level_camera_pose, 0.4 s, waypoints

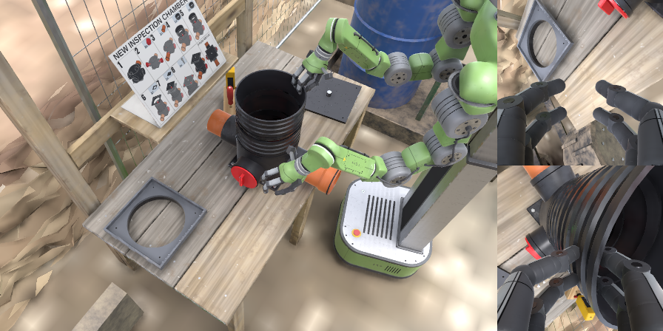R 199 1078 1066, -39 91 -16, -80 -42 -42, 1, tips 19 -6 144, 18 11 146, -18 11 146, -18 -9 146. L 80 1152 679, -57 82 2, 81 56 16, 33, tips 18 24 146, 18 -25 147, -18 -24 146, -18 24 147. Base. Camera 1474, 0 83 55, 100 0 0
R550770517461591484420458458001t500500500i500500500m500500500r500500500 L520788420443582502581556516033t500500500i500500500m500500500r500500500 B500500500

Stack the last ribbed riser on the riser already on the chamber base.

R550774517458589483421455458000t500529481i500449453m500450452r500549456 Lr500499500
